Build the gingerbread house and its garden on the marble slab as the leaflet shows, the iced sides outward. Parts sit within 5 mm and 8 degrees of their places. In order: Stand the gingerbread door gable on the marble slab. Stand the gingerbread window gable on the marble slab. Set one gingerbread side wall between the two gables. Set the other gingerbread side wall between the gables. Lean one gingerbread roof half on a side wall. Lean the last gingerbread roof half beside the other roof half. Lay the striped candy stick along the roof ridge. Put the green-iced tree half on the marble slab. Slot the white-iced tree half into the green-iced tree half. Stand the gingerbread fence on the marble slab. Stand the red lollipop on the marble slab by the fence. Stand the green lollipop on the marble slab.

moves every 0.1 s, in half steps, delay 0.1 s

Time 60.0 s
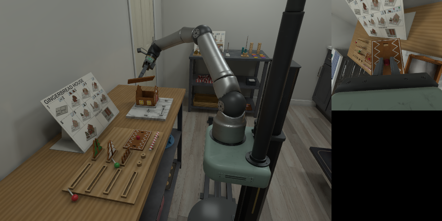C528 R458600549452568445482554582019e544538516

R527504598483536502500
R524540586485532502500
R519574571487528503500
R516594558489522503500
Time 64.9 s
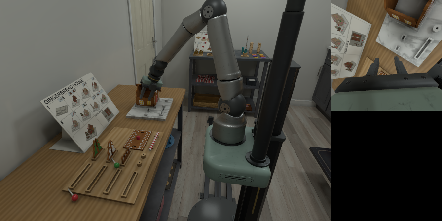C528 R466624510463593510590532530044e544509466

R487532387492534475500
R488538384488536474500
R488540384487536476500
R488544386487534478500
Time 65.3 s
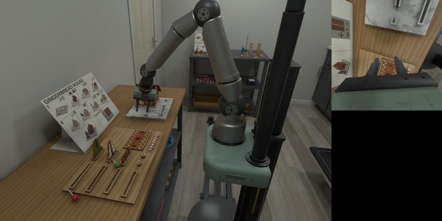C528 R464630488482598510598518506044e537510458

R489548390486532480500
R489546406485528484500
R490540425488522489500
R496534451492514492500
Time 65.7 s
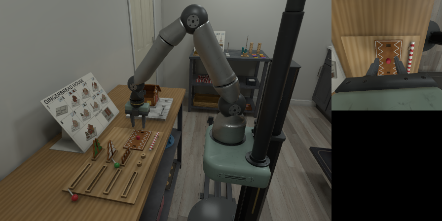C528 R461641464498600502598502481044e522516450

R498530477
R500520492498502500500
hold
hold
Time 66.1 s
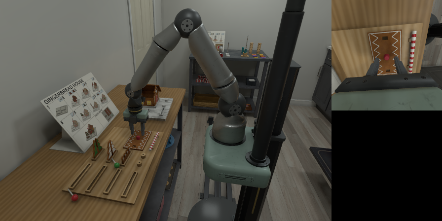C528 R461646461500600500598500478044e519518449

hold
hold
R498514500
R498528500498502500500
R498530500
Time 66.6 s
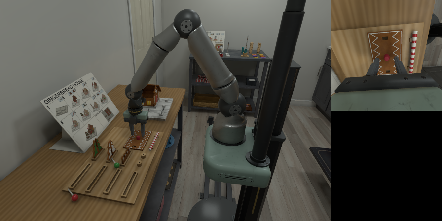C528 R461649461500600500597500477044e516520450

R500524502500500500500
R500516500
hold
hold
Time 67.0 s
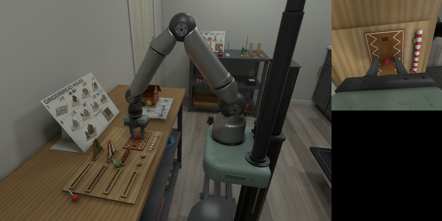C528 R461652461500600500597500477044e514521450

R500500500500500500460
R500500500500500500460
R500500500500500500474
hold
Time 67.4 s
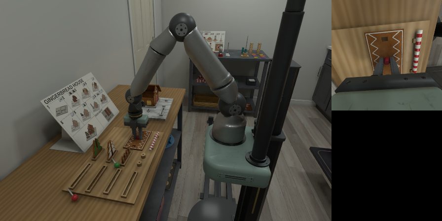C528 R461652461500600500597500477018e514521450

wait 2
R500488500
R501478504500498500500
R500476515499492498500
R501480527498486491500
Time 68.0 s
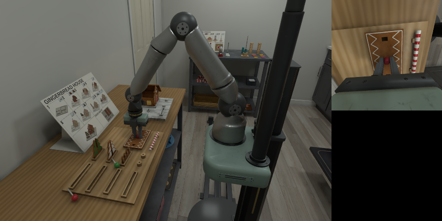C528 R461650461500600500598500478018e515520450

R505476547500474485500
R506470565500464484500
R507462586500454477500
R508458599502448474500
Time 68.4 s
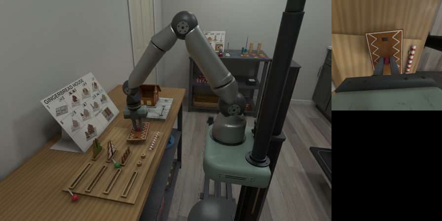C528 R462643474512599500599488502018e515521457

R507456605507444473500
R506456609509444473500
R505456611513444474500e489512526
R505456611515444475500
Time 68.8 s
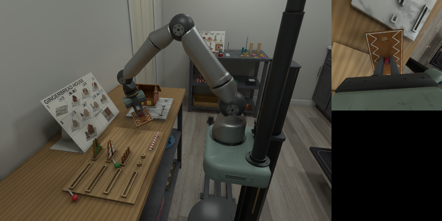C528 R463635494527596511588471537018e513523461

R503456610518444478500
R499456611519442480500
R498458613523442481500
R498464613525444484500
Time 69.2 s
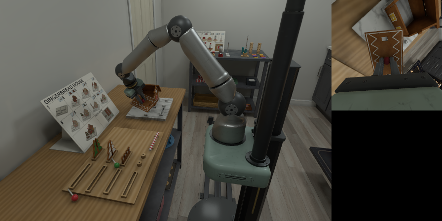C528 R464624522533586540554449567018e513524466

R496476604524446487500
R495490594523450491500
R494504573519462497500
R494514550513472499500
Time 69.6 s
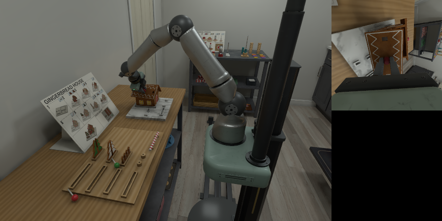C528 R463620542522575562524434571018e514524467

R498518534508484500500
R500518523504494501500
R501512511
hold
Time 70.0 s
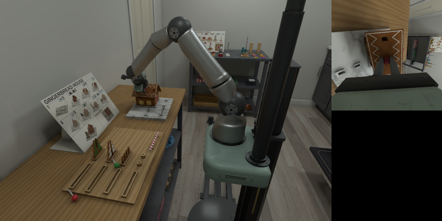C528 R463623552514571569514429569018e512526469

hold
hold
hold
R500504502500500498500
R499510506
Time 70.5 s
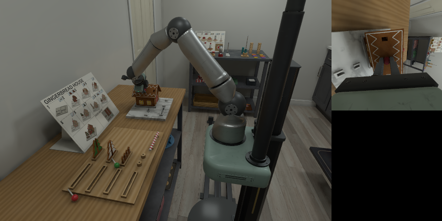C528 R463624552514571569514429569018e512526469

R500510508
R502508509
R501510511
R501512511
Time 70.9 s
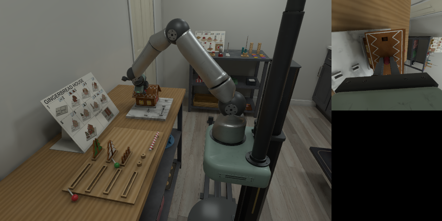C528 R463626554514571569514429569018e510527470

R502508507
hold
hold
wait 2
R500500500500500500517
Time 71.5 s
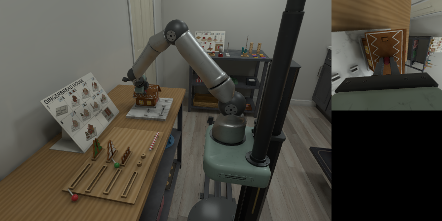C528 R463627555514571569514429569018e510528470

hold
hold
hold
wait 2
R498490491
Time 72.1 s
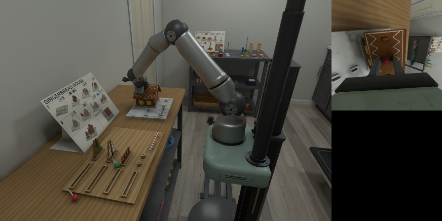C528 R463627555514571569514429569035e510528470

R497480481500498500500
R498472467496492499500
R503470457492486500500
R507468440487474501500
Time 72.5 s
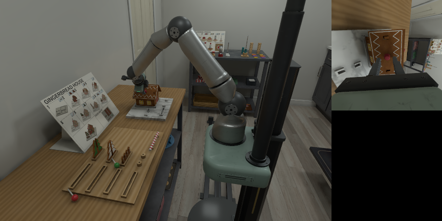C528 R463622549511572568511431571035e513525468

R510472420481462501500
R513488398475454500500
R517508385472448497500
R518524379471444493500
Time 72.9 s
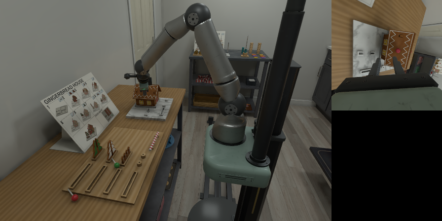C528 R465618530492582557487442581035e529514463

R520534379471444491500
R520538379472444487500
R522536380475446485500
R524536378475446483500
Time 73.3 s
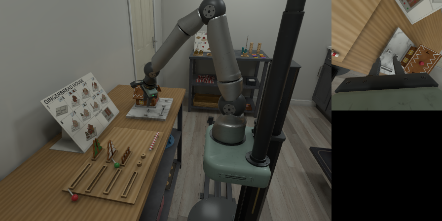C528 R471626500479593530445464575035e544508459

R526536379476444480500
R526538381481444479500
R527542383483446477500
R527548393485452476500
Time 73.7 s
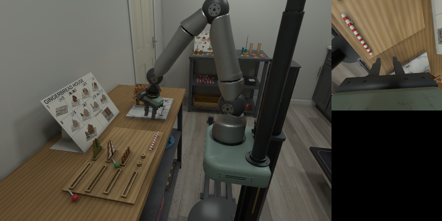C528 R477634474487599509414484549035e544508459

R524552405487456478500
R519548426492464483500
R513540448495476488500e458518518
R507532471496488493500
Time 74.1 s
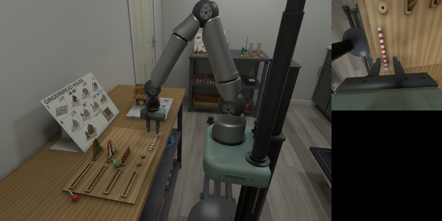C528 R481643458498600501403497526035e536511461

R503526488499494496500
R501516496
hold
hold
